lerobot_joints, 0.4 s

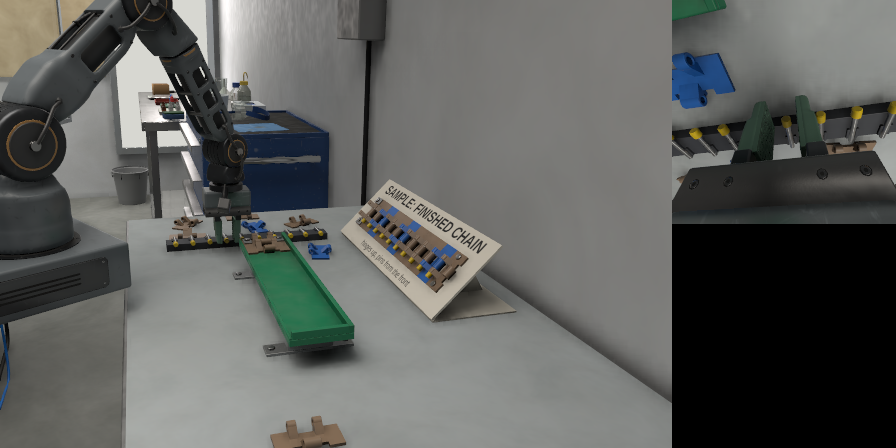R joints -4 40 111 0 29 -57, 479 32 35, -1 0 -100, -88 48 0, 25. Torso joints 584. Base. Camera -300 -1019 459, 70 65 -29, 69 -72 2
{"j1.pos": -4.4, "j2.pos": 40.4, "j3.pos": 111.4, "j4.pos": -0.1, "j5.pos": 28.5, "j6.pos": -56.9, "grip.pos": 27, "t1.pos": 583.7, "forward.pos": 0.0, "left.pos": 0.0, "turn_left.pos": 0.0}

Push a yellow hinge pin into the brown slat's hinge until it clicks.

{"j1.pos": -4.4, "j2.pos": 41.4, "j3.pos": 111.2, "j4.pos": -0.1, "j5.pos": 27.7, "j6.pos": -56.8, "grip.pos": 0, "t1.pos": 583.7, "forward.pos": 0.0, "left.pos": 0.0, "turn_left.pos": 0.0}
